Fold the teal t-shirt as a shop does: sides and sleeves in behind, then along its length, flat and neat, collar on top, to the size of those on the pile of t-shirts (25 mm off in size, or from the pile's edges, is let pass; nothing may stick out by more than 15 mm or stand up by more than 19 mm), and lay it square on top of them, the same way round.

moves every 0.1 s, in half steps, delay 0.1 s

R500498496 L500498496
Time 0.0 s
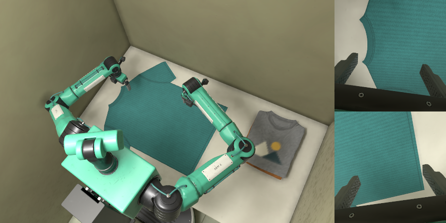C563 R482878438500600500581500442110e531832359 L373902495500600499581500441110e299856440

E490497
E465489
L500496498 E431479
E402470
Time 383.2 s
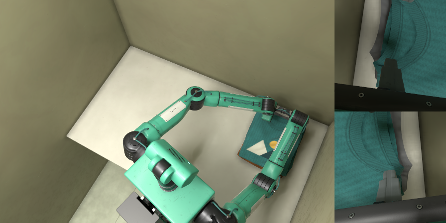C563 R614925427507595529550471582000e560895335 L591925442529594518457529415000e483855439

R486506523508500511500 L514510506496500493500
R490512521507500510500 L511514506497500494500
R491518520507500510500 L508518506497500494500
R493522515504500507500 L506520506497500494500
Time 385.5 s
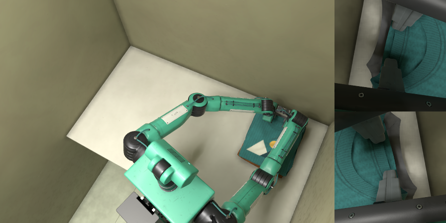C563 R611937434495593537554471579000e558892340 L595936444535593514459529413000e485863434

R500500503 L500500503
R501500504
R501502504 L499500504
R501500504 L500500506
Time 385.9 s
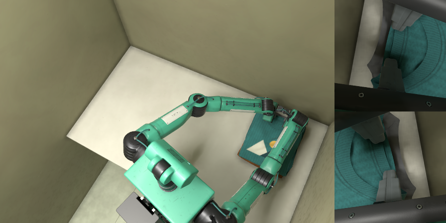C563 R611937435495593537554472579000e559891341 L595936444535593514459529413000e485863433

R503500506 L501500507
R503500506 L501500504
R504500507 L500500506
R503500509501500499500 L501500507501500499500
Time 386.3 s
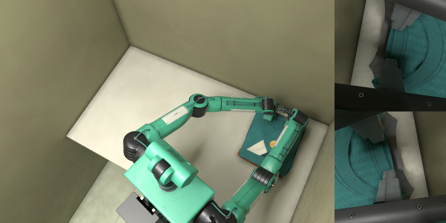C563 R612937436495593537554472580000e559890342 L596936446535593514459528413000e486863432

R503500509 L503500509
R504500507 L501500507
hold
hold
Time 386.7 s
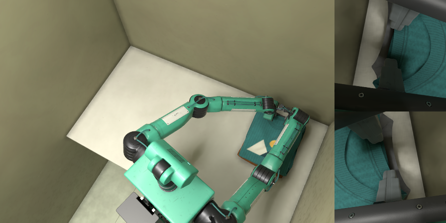C563 R613937438495593537553471579000e560887344 L597936447535593514459529414000e487863431

R500500500
hold
hold
hold
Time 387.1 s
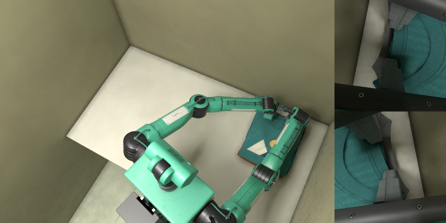C563 R613937438495593537553471579000e560887344 L597936447535593514459529414000e487863431

R499488499 L497490503e507490499
R497476497 L497478503
R499468496 L497472500
R499466493 L493466496
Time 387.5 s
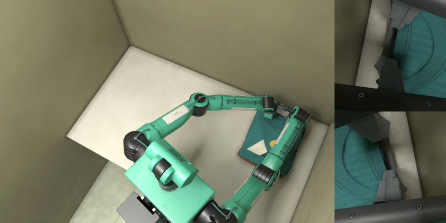C563 R614934438495593537553471579000e560887344 L597934448535593514459529414000e487861433

R503460486499500496500 L484462496503500503500
R507460476494500489500 L477464494506500509500
R512462463490500482500 L468466490508500514500
R516466453489500480500 L459466487510500516500
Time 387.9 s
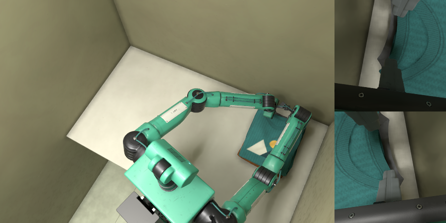C563 R615926434501594534552470580000e561888341 L594926447531593517458530415000e485857436

R517474444489500480500 L451472484507500516500
R516478439487500479500 L445478478507500516500
R515486432485500479500e506526463 L437486473507498516500e481480521
R512490432486500480500 L437490470506500514500
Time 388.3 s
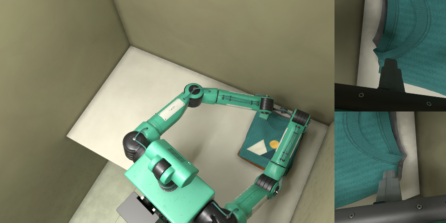C563 R619920422517595525547470583000e563894333 L583921442520595523454530416000e481852442

R505494456492500489500 L458494483503500509500
hold
hold
hold
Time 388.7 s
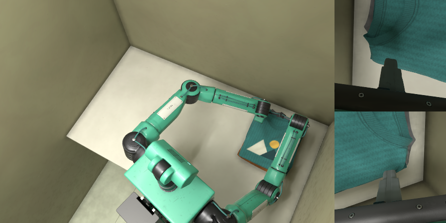C563 R621919414524595520545471585000e564898327 L576920440515595525453530417000e478849445

hold
hold
L497496497
L499496496
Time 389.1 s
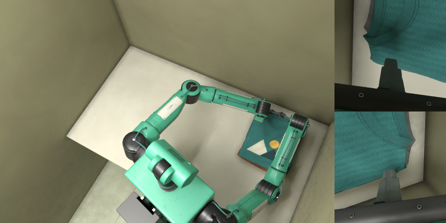C563 R621919414524595520545471585000e564898328 L576920440515596525453529417000e478849445

hold
hold
hold
R486498480 L487498482
R476498462 L476498462
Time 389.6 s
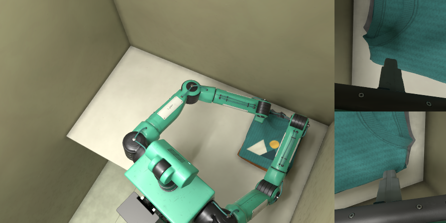C563 R621919414523595520545471585000e564898328 L576920439515596525453529417000e478849445

R474498453 L471498453
R475498457 L472498457
R483500474 L485500476
L493500493
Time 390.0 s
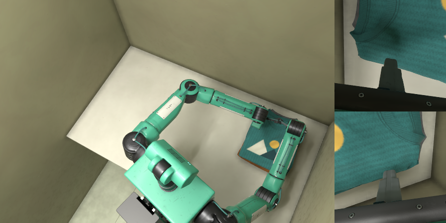C563 R615919405524595521545470584000e562904320 L571920430516595525453530417000e476850447

hold
hold
hold
L499496499
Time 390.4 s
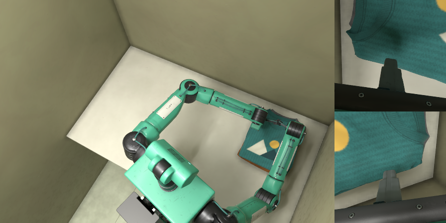C563 R615920405524595520545471585000e562904319 L570920429515596525453529417000e476850447

R510500507497500497500
R530504519493500493500
R541508527492500491500
R539510526492502491500
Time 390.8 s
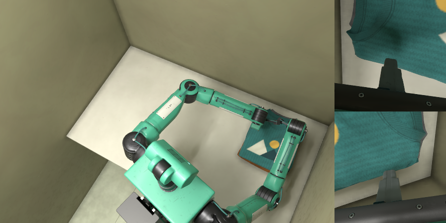C563 R619921407526595517544473586000e563902321 L570920429515596525453529417000e476850447

R532512522493502490500
R525514517496500493500
R518516513497500494500
R513520510499500496500
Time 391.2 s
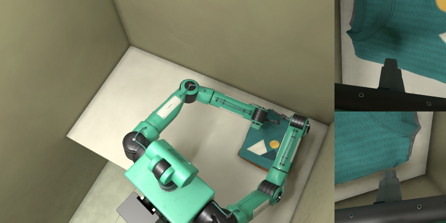C563 R627924412532594512543475587000e566896327 L570920429515596525453529417000e476850447

R508522509499500496500
R506522506
R503524500
R501522499
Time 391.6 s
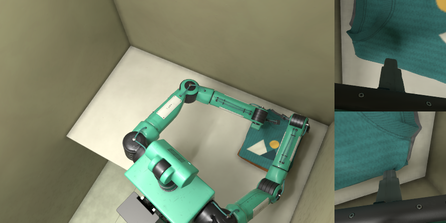C563 R629930414534594511543475587000e566895329 L570920429515596525453529417000e476850447

R499518499
R497516500
R499512499
R499504499
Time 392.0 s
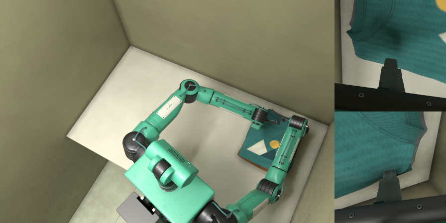C563 R629934414534594511542475587000e565896328 L570920429515596525453529417000e476850447

hold
R499500499
hold
hold
hold
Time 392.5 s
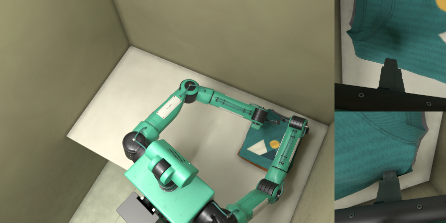C563 R629935414534594511542475587000e565896328 L570920429515596525453529417000e476850447

R499498501
R500498503
R501498504
R504500504
R504500504500500497500
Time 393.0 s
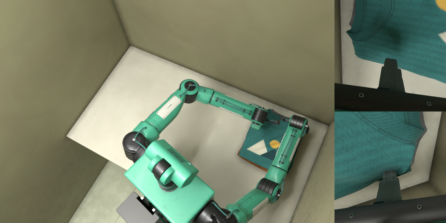C563 R630935415534594511542475587000e565896329 L570920429515596525453529417000e476850447

R503498506
R503498506
R503498506
R501500504
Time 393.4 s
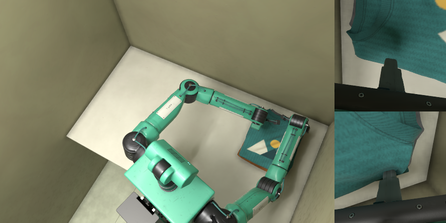C563 R631935416535593511542474587000e565894330 L570920429515596525453529417000e476850447

R503498503
R504498504
R503498506500500497500
hold
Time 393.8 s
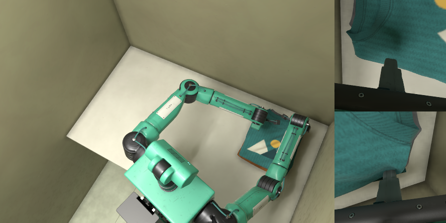C563 R632935417535593511542474587000e566893331 L570920429515596525453529417000e476850447

R500498500
hold
hold
hold
R497486500
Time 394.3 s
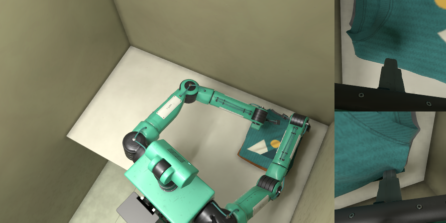C563 R632935417536593511542474587000e566893332 L570920429515596525453529417000e476850447

R496474499
R496470499
R494470497
R490470496501500501500
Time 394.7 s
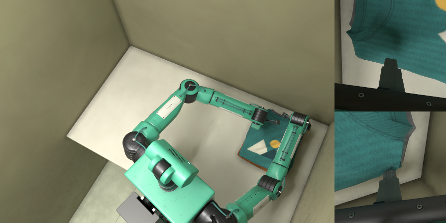C563 R632930417536593511542474587000e566892332 L570920429515596525453529417000e476850447

R485472493503500506500
R475472491504500507500
R468472490507500510500
R459472487508500514500e487516493
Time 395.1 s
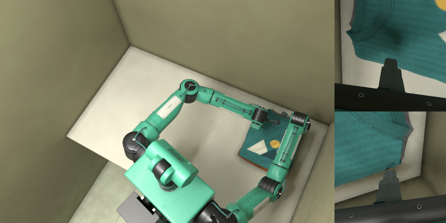C563 R628924416532594513543473586000e566893330 L570920429515596525453529417000e476850447

R459476484508498514500
R473486490
hold
R499498501
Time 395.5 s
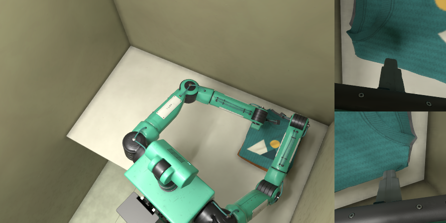C563 R621920413525595518544472585000e564897327 L570920429515596525453529417000e476850447

R499496501
hold
hold
R518502504494502491500
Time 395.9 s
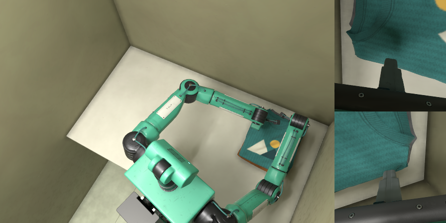C563 R622920414525595518544472585000e564897328 L570920429515596525453529417000e476850447

R540506509489502483500
R542508512487500482500
R537508509489500483500
R528510506492500486500
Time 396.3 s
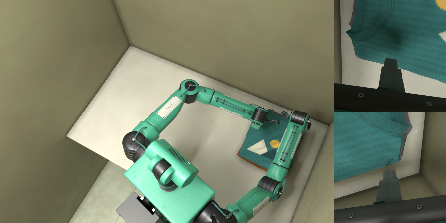C563 R630922416535593510542475587000e566893331 L570920429515596525453529417000e476850447

R520510506494500489500
R513512504
R508516503499500496500
R504520501
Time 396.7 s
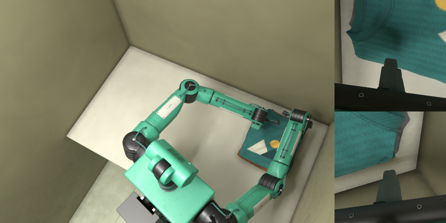C563 R634926417541591507540475588000e567890333 L570920429515596525453529417000e476850447

R501518501
R500510500
hold
hold
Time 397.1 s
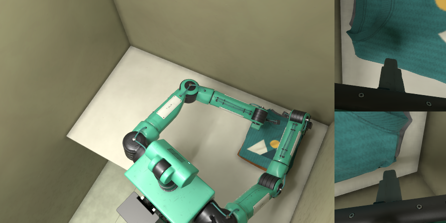C563 R635929418542591506540475588000e567890334 L570920429515596525453529417000e476850447

R497504497
R497512497
R499516499
R499514499
R499512499
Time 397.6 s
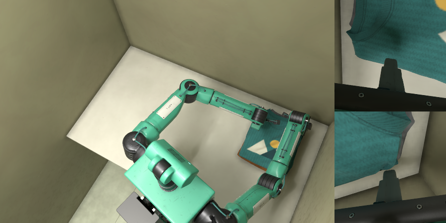C563 R635932418542591506540475588000e566890334 L570920429515596525453529417000e476850447

R499512499
hold
hold
hold
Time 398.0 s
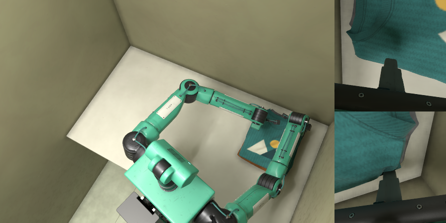C563 R635935418542591506540475588000e566891334 L570920429515596525453529417000e476850447

R499500499
hold
R499500501
R499498501
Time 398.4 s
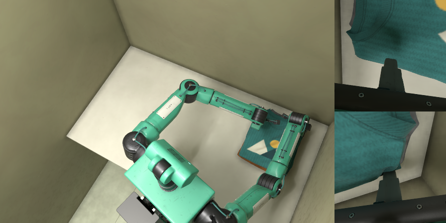C563 R635935418542591506540475588000e566891334 L570920429515596525453529417000e476850447

R499496501
R500496503
R500498503
R501498501
